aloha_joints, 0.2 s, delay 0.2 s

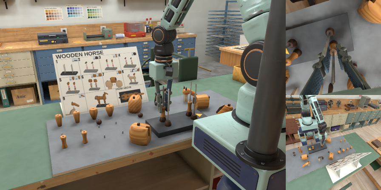R joints 2 25 17 125 -14 31 25, 406 82 94, 0 -1 -100, 0 100 -1, 18. Torso joints 429. Base. Camera -340 495 479, 85 -37 -37, -41 -91 -2
[0.036, 0.436, 0.290, 2.189, -0.246, 0.546, 0.439, 0.13, 0.429, 0.000, 0.000, 0.000]

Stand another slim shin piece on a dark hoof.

[0.034, 0.437, 0.290, 2.187, -0.246, 0.547, 0.441, 0.23, 0.429, 0.000, 0.000, 0.000]
